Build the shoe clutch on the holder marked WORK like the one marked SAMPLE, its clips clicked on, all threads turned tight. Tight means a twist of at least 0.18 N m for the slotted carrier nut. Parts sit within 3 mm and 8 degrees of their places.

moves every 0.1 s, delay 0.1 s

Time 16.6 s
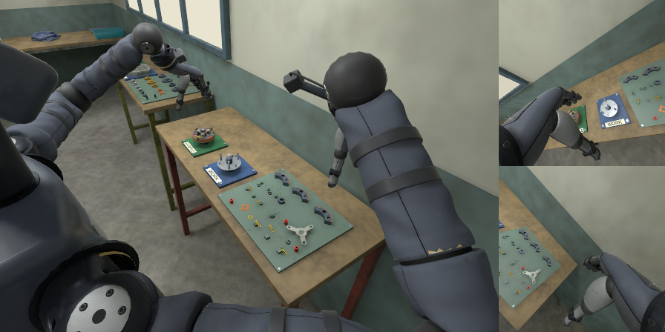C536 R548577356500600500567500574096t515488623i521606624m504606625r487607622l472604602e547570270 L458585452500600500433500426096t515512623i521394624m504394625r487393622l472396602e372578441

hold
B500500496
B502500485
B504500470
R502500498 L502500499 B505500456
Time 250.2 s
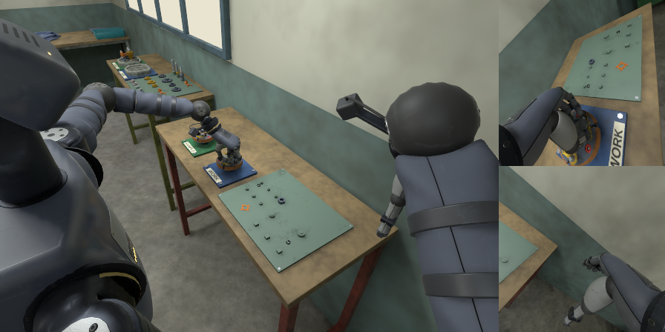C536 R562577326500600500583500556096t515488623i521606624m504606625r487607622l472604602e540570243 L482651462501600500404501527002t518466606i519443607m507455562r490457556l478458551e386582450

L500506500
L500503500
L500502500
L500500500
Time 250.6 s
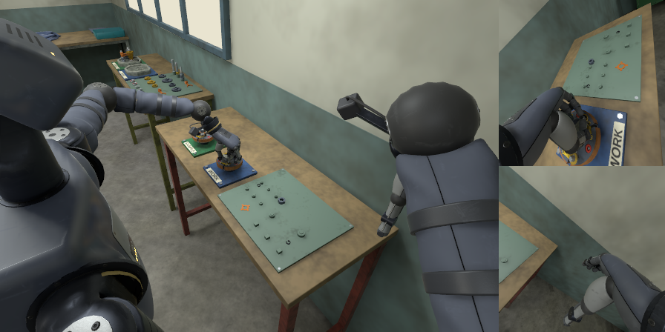C536 R562578326500600500583500556096t515488623i521606624m504606625r487607622l472604602e540570243 L482651462500600500404500528002t518466607i518443608m507455562r490457556l478458551e386582450

L500498500
L500497500
hold
hold
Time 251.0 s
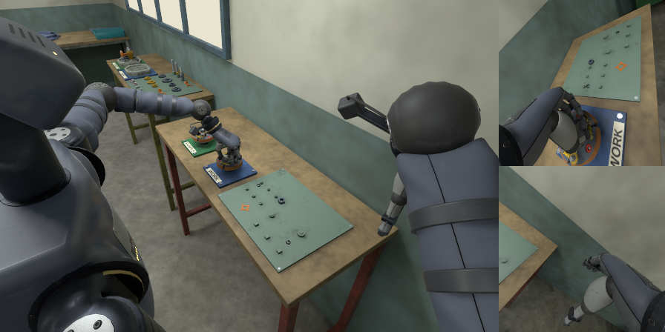C536 R563578326500600500583500556096t515488623i521606624m504606625r487607622l472604602e540570243 L482651462500600500404500528001t518466608i518443609m507455562r490457556l478458551e386582450

hold
L501499500t501489494i502510494
L501500500t500500499i500501500
Lt500502500i500498500
Lt500503500i500497500
Lt500504500i499495500
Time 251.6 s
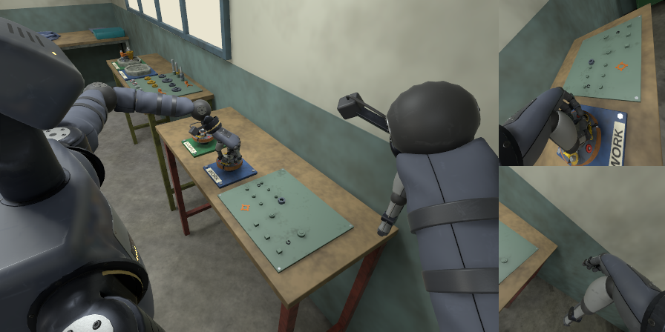C536 R563578326500600500583500556096t515488623i521606624m504606625r487607622l472604602e540570243 L482651462500600500404500528004t518467607i518442609m507455562r490457556l478458551e386582450

Lt500506500i499492500m500501503r500501502l500501501
L499499500t499503499i499494499m500502507r500500504l501502505
L500495499m500502507r500501504l500501503
L504486498500504500500t499501499i500498499m500501507r500502507l501502505
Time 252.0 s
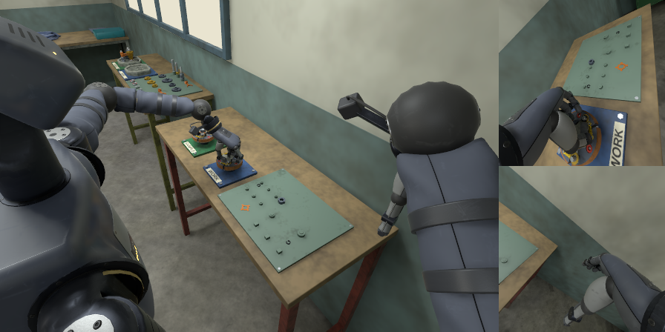C536 R563578326500600500583500556096t515488623i521606624m504606625r487607622l472604602e540570243 L482650461500600500404500528011t518472607i517435608m507457568r490458559l478460555e386582450

L511481495500509500500t500501500m499499505l500501504
L523493489500520500500m499499504
L533510484500529500500r500500502
L538518483500534500500l501500501
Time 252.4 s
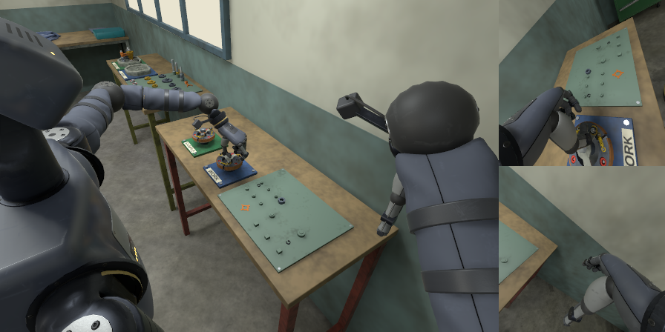C536 R562577326500600500583500556096t515488623i521606624m504606625r487607622l472604602e540570243 L491647457500600500415500553012t518472607i517434608m506457573r490460565l478461558e398583452

L538519483500535500500m500500501r500500501e565513496
L535519484500532500500e563512490
L531518485500526500500l500500501
L523517488500517500500
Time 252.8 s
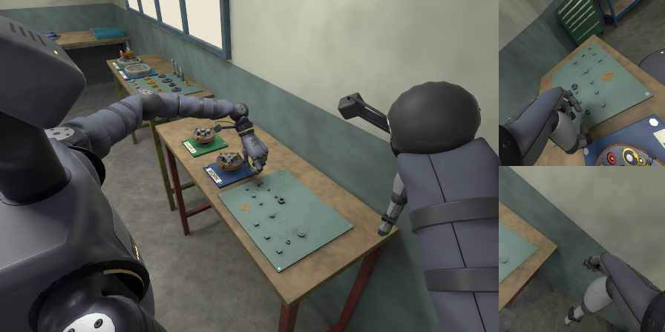C536 R563578326500600500583500556096t515488623i521606624m504606625r487607622l472604602e540570243 L506656450500600499449500586012t518473607i517434608m506457574r490460566l479461559e425589448

L515517493501509500500
L506511498
L501505500
hold
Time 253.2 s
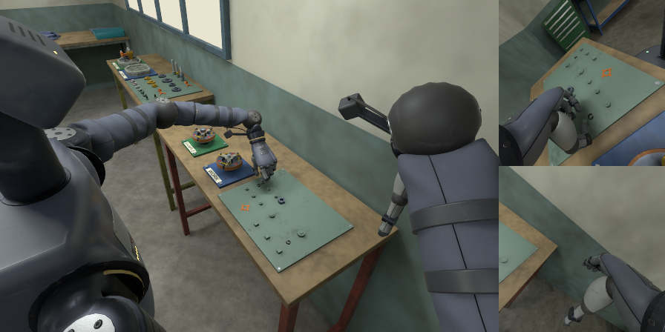C536 R563578326500600500583500556096t515488623i521606624m504606625r487607622l472604602e540570243 L510661448500600500456500590012t518473607i517434608m506457574r490460566l479461560e432592446

L500500500
hold
hold
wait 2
L499505497500499500500
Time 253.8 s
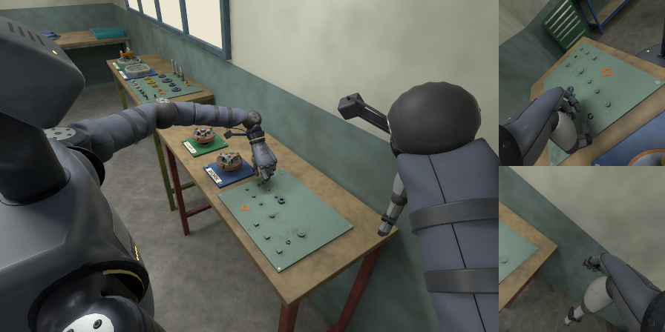C536 R563578326500600500583500556096t515488623i521606624m504606625r487607622l472604602e540570243 L510661448500600500456500590012t518473607i517434608m506457574r490460566l479461560e432592446

L500509493500498500500
L500511493
L500510496500499499500
L500509498
